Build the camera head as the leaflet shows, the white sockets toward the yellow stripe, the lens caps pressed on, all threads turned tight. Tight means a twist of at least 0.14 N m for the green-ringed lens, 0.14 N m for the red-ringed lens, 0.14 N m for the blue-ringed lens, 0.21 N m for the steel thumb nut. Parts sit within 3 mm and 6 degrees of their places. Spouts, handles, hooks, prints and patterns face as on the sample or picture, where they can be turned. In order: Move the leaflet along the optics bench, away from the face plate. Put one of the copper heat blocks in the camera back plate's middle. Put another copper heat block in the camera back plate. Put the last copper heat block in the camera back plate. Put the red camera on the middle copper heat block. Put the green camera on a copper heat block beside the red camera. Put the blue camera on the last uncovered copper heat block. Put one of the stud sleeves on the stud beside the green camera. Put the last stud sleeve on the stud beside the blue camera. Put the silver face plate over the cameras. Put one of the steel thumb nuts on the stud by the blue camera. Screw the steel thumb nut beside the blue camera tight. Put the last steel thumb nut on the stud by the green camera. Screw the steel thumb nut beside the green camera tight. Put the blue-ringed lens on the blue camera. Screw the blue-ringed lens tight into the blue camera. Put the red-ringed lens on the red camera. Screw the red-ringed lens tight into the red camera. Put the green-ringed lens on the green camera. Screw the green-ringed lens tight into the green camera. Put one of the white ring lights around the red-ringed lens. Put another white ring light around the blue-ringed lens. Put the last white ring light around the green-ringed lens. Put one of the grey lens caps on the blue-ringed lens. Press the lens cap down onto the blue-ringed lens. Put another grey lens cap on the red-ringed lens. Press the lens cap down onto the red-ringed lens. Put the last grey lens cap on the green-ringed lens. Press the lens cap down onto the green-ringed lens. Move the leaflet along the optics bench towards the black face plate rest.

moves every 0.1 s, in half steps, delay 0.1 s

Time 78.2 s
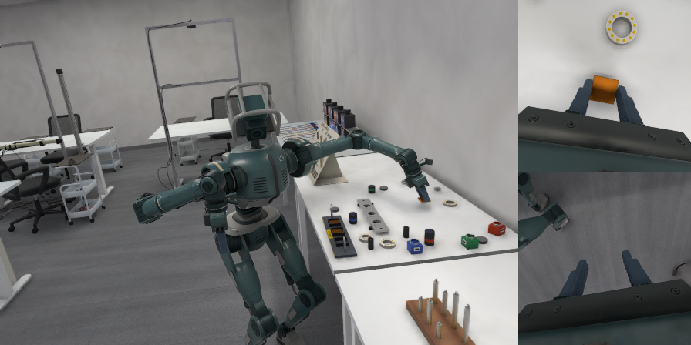C519 R455653501500600500514500401056e390626530 L659683618539592501502501400039e605626684

L412502436498534500500
L412504436498536500500e502488489
L414506435498536498500e505484483
L416504437497534496500e508490474
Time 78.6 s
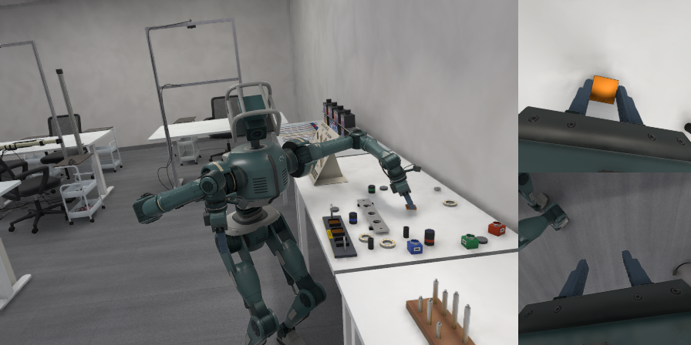C519 R455653501500600500514500401056e390626530 L640683604538592490476499403039e605625684

L419510443499532496500
L431512449499528496500
L451510464500520498500
L470510479498514498500
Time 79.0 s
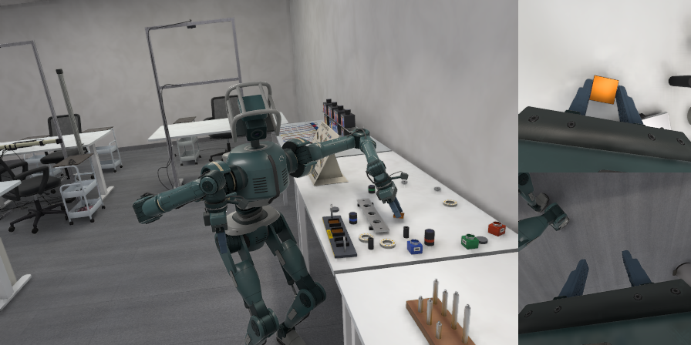C519 R455653501500600500514500401056e390626530 L623685592538590481454500411039e607623677

L484508489498508498500
L493506495500504500500
L498504498
hold
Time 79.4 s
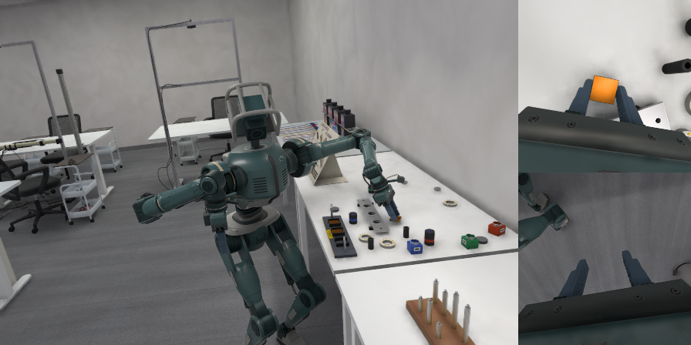C519 R455653501500600500514500401056e390626530 L620687590537590478449500414039e607623675

L500500500
hold
L500500500
L500508500
L500516500
L500514500
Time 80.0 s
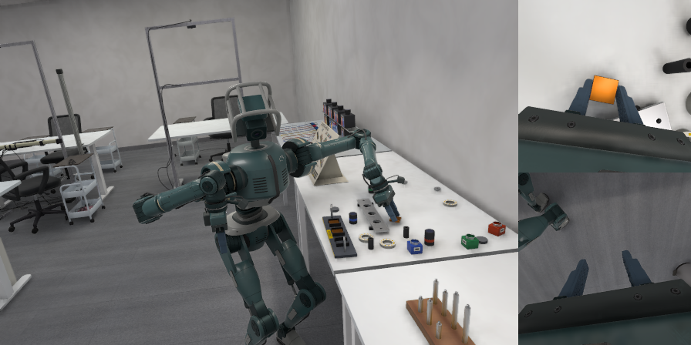C519 R455653501500600500514500401056e390626530 L620689589537590478449500414039e608623675

L500510502
hold
hold
hold
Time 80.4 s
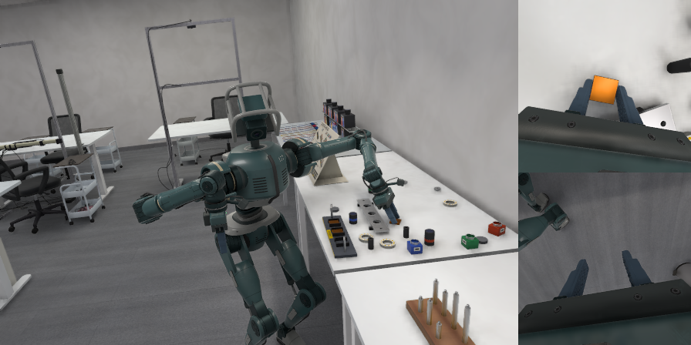C519 R455653501501600500514500401056e390626530 L620690590538590478449500414039e608624675

L500504500500500500517
hold
hold
hold
L500498500
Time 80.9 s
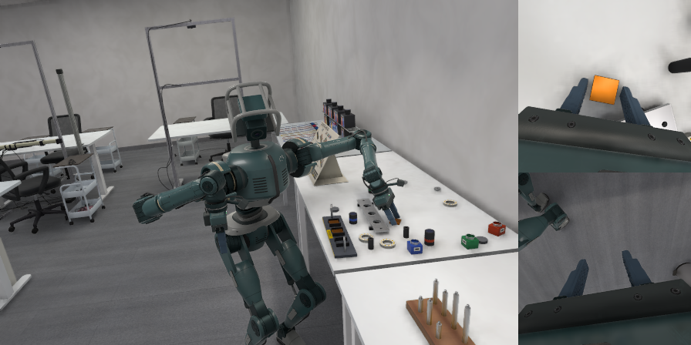C519 R455653501500600500514500401056e390626530 L620691590538590478449500414056e608624674

hold
L500494500503500506500
L498486502509500515500
L496482503514500522500
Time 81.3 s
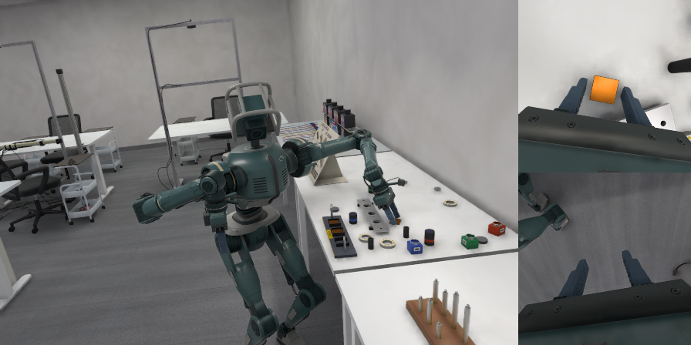C519 R455653501500600500514500401056e390626530 L620690590535592480449500414056e608624674

L494482503517500528500
L496482501517500530500
L498482500517500530500e503480469
L500486500515500526500
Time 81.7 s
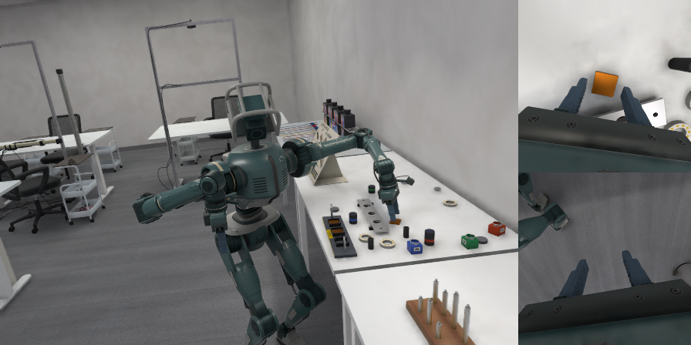C519 R455653501500600500514500401056e390626530 L619686590515599492449500414056e608621670

L502492498511500518500
L502498500508500513500
L500500500505500507500
L500502500503500504500
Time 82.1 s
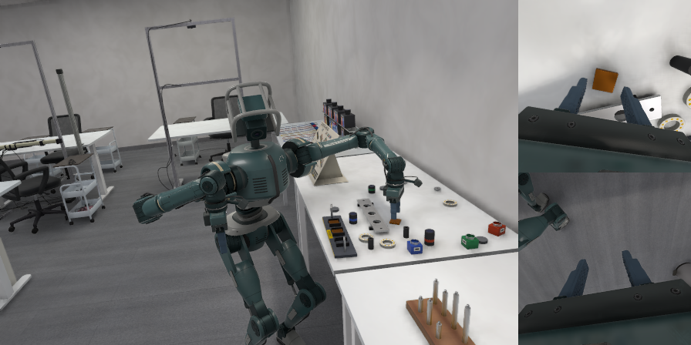C519 R455653501500600500514500401056e390626530 L619684590501600500449500414056e609619664

hold
hold
hold
L500516500
L500532500
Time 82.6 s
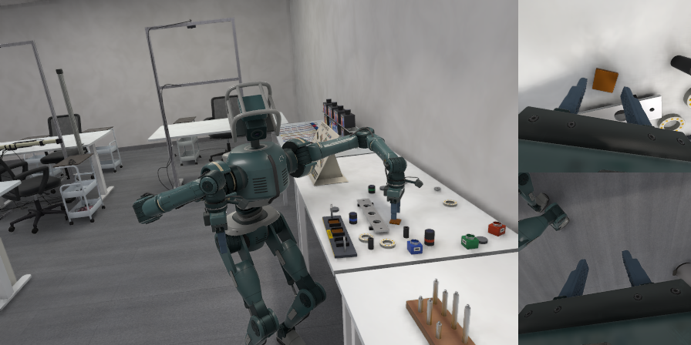C519 R455653501500600500514500401056e390626530 L619684590500600500449500414056e609619664

L500532500
L500522500
L498514500
L500510500
